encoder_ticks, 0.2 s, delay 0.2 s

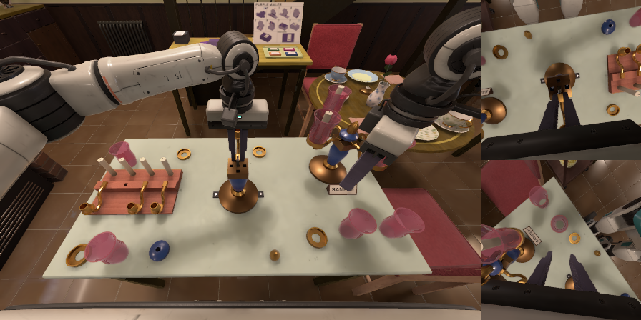R joints 101 62 -88 122 -79 97 -164, 370 -253 227, 0 0 -100, -71 71 0, 45. L joints 91 12 -86 83 -90 94 -108, 473 7 181, 1 0 -100, -1 100 0, 13. Torso joints 347. Base. Head 0 50. Camera 147 0 552, 64 0 -77, 0 -100 0
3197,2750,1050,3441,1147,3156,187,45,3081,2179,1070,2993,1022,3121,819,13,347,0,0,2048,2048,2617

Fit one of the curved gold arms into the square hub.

3197,2750,1050,3441,1147,3156,187,45,3081,2179,1070,2994,1021,3121,819,28,347,0,0,2048,2048,2617
